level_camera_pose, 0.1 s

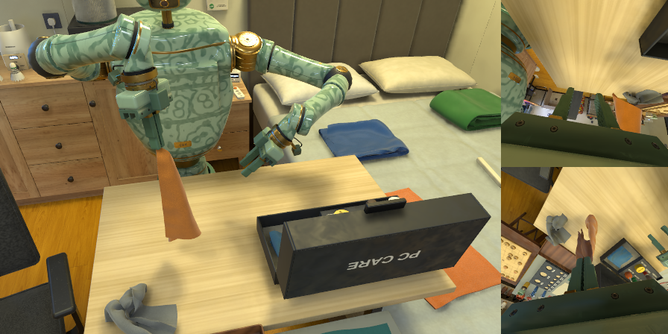R -196 435 677, 12 98 -14, 41 8 91, 2. L -13 654 886, -70 71 -8, 11 0 -99, 39. Base. Camera 811, 0 59 81, 100 0 0
R451609419512598486541508591002 L497664472430571492511500401039 B500500500

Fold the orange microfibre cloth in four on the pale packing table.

R451609419511598486526510596000
